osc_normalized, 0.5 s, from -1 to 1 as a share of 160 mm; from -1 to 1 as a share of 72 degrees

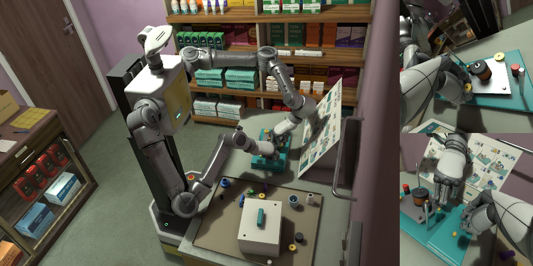R 545 -36 62, 4 29 -96, 97 24 11, 5, tips 17 40 134, 26 61 136, 7 61 135, -11 43 71. L 574 74 48, 0 -2 -100, 83 56 -1, 18, tips 16 -34 133, 25 -68 135, 7 -68 135, -10 -44 64. Base. Camera 832 -1061 1168, -39 65 -65, 91 37 -18

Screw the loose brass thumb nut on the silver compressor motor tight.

[-0.001, -0.002, 0.001, 0.000, 0.000, 0.000, 0.74, 0.000, 0.006, 0.003, 0.000, 0.000, 0.000, 0.000, 0.000, 0.000, 0.000, 0.000, 0.000, -0.002, 0.002, 0.001, 0.002, -0.002, -0.117, 0.61, -0.003, 0.067, 0.015, 0.004, -0.026, 0.005, 0.001, -0.040, 0.006, 0.000, 0.004, 0.011, 0.000, 0.000, 0.000]
